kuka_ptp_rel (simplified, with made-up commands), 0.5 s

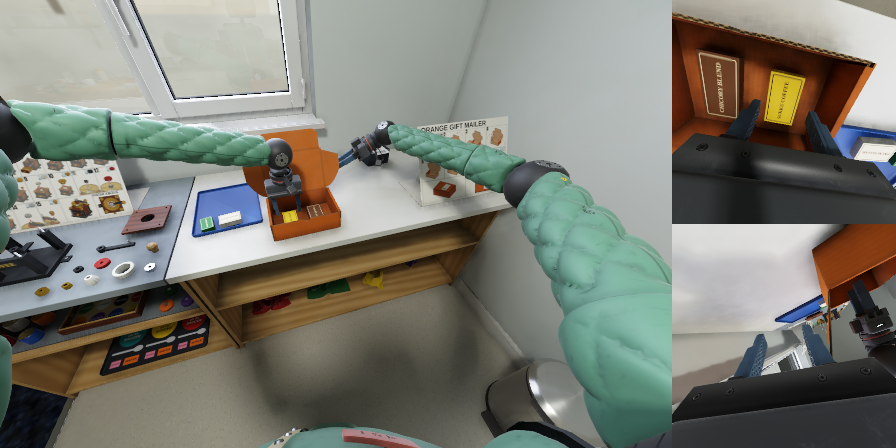R joints 82 31 -86 65 140 -64 -65, 981 -69 909, -7 85 -52, -98 3 18, 50. L joints 104 36 -116 104 96 -69 78, 771 127 844, 1 -1 -100, -23 97 -1, 64. Torso joints 582. Base. Camera 150 -5 1346, 73 -4 -68, -6 -100 0

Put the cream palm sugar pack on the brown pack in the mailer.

R: PTP_REL {A1 0.00, A2 -0.08, A3 0.01, A4 -0.19, A5 0.04, A6 -0.11, A7 -0.04}
L: PTP_REL {A1 4.02, A2 10.73, A3 -0.20, A4 6.86, A5 0.46, A6 -3.72, A7 -30.85}
L: GRIP(70.8)
